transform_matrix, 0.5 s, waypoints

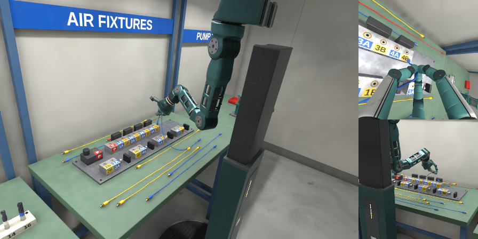R 487 -140 173, 59 -39 -71, -19 -92 35, 0, tips 0 -8 154, 5 3 153, -8 4 154. Base. Camera -325 875 730, 50 -76 -41, -80 -59 12
matrix: 0.787 -0.189 0.588 0.487 0.073 -0.917 -0.393 -0.140 0.613 0.352 -0.707 0.173; gripper: 0.000; thumb: 0.000 -0.008 0.154; index: 0.005 0.003 0.153; middle: -0.008 0.004 0.154
base: 0.000 0.000 0.000

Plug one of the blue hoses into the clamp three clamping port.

matrix: 0.790 -0.283 0.544 0.510 -0.007 -0.891 -0.454 -0.264 0.613 0.355 -0.706 0.147; gripper: 0.001; thumb: 0.000 0.003 0.148; index: -0.006 -0.003 0.147; middle: 0.005 -0.002 0.147
